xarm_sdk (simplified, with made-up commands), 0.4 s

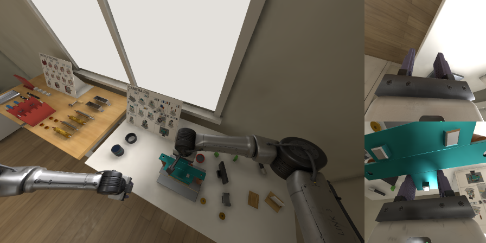R 442 32 209, 0 0 -100, 27 96 0, 49. L 280 299 89, 0 0 -100, 100 -1 0, 44. Base. Camera 233 12 779, 59 9 -80, 16 -99 0
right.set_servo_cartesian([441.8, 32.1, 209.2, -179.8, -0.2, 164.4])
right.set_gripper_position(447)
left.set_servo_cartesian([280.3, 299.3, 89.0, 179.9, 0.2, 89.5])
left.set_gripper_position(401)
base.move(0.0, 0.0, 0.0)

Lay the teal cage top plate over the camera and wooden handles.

right.set_servo_cartesian([441.3, 31.8, 192.5, -179.8, -0.4, 164.4])
right.set_gripper_position(357)
left.set_servo_cartesian([280.2, 299.2, 89.0, 179.9, 0.2, 89.5])
base.move(-0.1, 0.1, 0.0)
